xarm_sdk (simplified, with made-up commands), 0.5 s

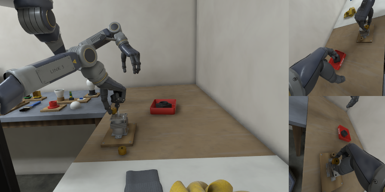R 359 211 98, -1 0 -100, 33 94 -1, 8, tips 13 30 124, 17 63 125, 7 44 66, -10 40 59, -21 40 54. L 322 501 206, 0 0 -100, -88 48 0, 74, tips 15 -2 124, 24 -92 126, 6 -91 126, -10 -40 66, -21 -39 59. Base. Camera 692 -389 326, -31 91 -26, 95 30 -6
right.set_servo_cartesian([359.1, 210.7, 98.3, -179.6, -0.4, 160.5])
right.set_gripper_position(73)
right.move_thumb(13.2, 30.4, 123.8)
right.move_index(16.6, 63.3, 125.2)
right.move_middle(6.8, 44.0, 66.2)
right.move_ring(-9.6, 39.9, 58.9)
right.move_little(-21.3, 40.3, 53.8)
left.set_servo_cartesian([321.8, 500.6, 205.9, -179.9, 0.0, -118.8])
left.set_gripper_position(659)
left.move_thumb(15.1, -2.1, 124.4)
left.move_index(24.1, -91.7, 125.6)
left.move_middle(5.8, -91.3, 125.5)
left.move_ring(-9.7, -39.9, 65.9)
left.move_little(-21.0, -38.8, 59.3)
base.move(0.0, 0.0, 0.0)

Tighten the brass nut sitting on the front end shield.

right.set_servo_cartesian([359.8, 210.6, 98.7, -179.9, 0.2, 99.8])
right.set_gripper_position(0)
right.move_thumb(18.3, 49.9, 116.8)
right.move_index(19.0, 43.4, 118.0)
right.move_middle(6.8, 44.5, 62.5)
right.move_ring(-10.1, 41.4, 56.6)
right.move_little(-21.2, 40.9, 52.0)
left.set_servo_cartesian([321.5, 500.3, 206.2, -179.9, 0.0, -118.8])
left.set_gripper_position(656)
left.move_thumb(15.2, -2.3, 124.4)
left.move_index(24.1, -92.0, 125.6)
left.move_middle(5.9, -92.0, 125.6)
left.move_ring(-9.7, -39.9, 66.1)
left.move_little(-20.7, -38.8, 59.3)
base.move(-0.1, -0.1, 0.0)
